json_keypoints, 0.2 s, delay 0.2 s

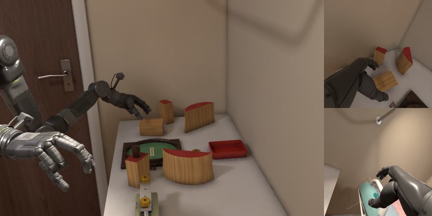R 483 -122 281, 64 0 -77, 77 0 64, 70, tips 15 4 125, 23 89 126, 6 89 125, -10 40 66, -22 39 59. L 302 671 94, 71 -1 -70, 5 -100 7, 83, tips 15 2 125, 23 -96 125, 6 -96 125, -10 -40 66, -21 -39 59. Base. Camera 877 -663 653, -32 88 -35, 94 32 -6
{"right": {"points": [405.8, -122.2, 373.0, 448.6, -122.3, 252.2, 517.4, -122.6, 309.9], "thumb": [15.0, 4.3, 124.7], "index": [23.3, 89.2, 125.7], "middle": [6.3, 89.1, 125.4], "ring": [-9.7, 40.4, 66.2], "little": [-21.6, 38.8, 59.1]}, "left": {"points": [215.8, 672.9, 177.8, 304.3, 620.2, 97.6, 298.8, 722.4, 90.1], "thumb": [14.5, 2.0, 124.9], "index": [23.4, -95.7, 125.4], "middle": [5.9, -95.5, 125.3], "ring": [-9.7, -40.4, 66.3], "little": [-21.1, -39.1, 59.3]}, "base": [0.0, 0.0, 0.000]}

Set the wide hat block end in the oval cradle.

{"right": {"points": [405.7, -122.2, 373.0, 448.3, -122.3, 252.1, 517.4, -122.6, 310.1], "thumb": [15.1, 4.1, 124.8], "index": [23.3, 89.4, 125.7], "middle": [6.3, 89.5, 125.4], "ring": [-9.7, 40.4, 66.3], "little": [-21.4, 38.8, 59.1]}, "left": {"points": [214.4, 673.0, 147.5, 302.2, 633.0, 66.4, 298.1, 709.8, 60.7], "thumb": [16.1, -19.9, 125.5], "index": [23.4, -83.7, 125.9], "middle": [5.9, -83.5, 124.3], "ring": [-9.9, -40.4, 62.9], "little": [-21.3, -39.1, 57.0]}}
